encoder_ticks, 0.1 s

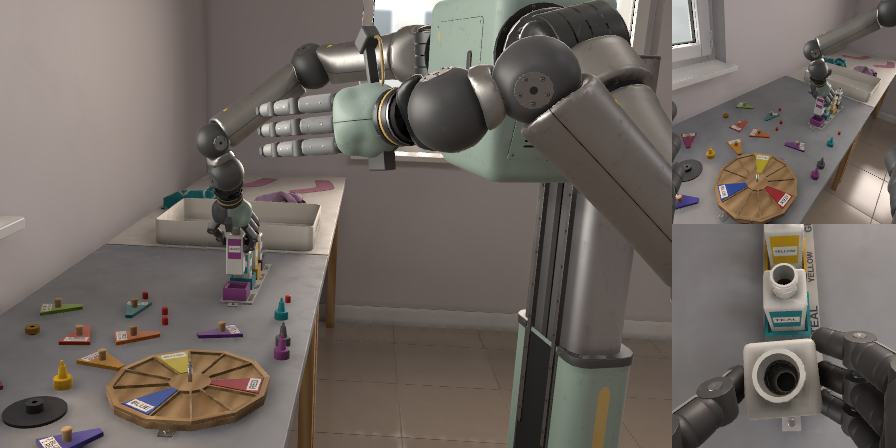R joints 85 58 -121 84 -80 -27 -45, 442 -595 152, -12 -59 -80, -98 20 0, 37, tips 0 -29 145, 23 26 147, 0 26 146, -23 26 146. L joints -16 47 47 136 -69 38 158, 379 225 507, 33 -93 -16, -94 -34 4, 126, tips 0 76 145, 23 -74 147, 0 -74 147, -23 -74 147. Torso joints 889. Base. Camera 526 1053 585, -19 -95 -23, -98 19 4
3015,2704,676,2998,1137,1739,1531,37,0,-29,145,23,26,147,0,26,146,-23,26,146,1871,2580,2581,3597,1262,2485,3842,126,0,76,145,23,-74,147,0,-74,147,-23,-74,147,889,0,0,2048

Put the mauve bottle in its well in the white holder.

2989,2687,679,2963,1153,1755,1534,22,0,-16,141,23,18,145,0,21,145,-23,20,145,1871,2580,2581,3598,1261,2485,3842,126,0,76,145,23,-74,147,0,-74,147,-23,-74,147,889,0,0,2048
